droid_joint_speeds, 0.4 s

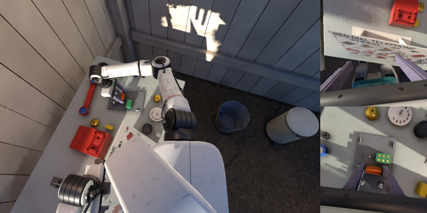R joints 25 68 -29 86 -107 103 12, 342 -501 55, -29 2 -96, 9 100 0, 51. L joints 111 8 -83 106 -67 94 -80, 302 -33 318, 0 0 -100, 0 -100 0, 128. Torso joints 389. Base. Camera 103 -60 1058, 2 -36 -93, -100 -3 -1

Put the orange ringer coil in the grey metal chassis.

[-0.04, -0.01, 0.00, -0.01, 0.00, -0.06, -0.01, 0.68, 0.00, 0.00, 0.00, 0.00, 0.00, 0.00, 0.00, 0.00, 0.000, 0.000, 0.000, 0.000]
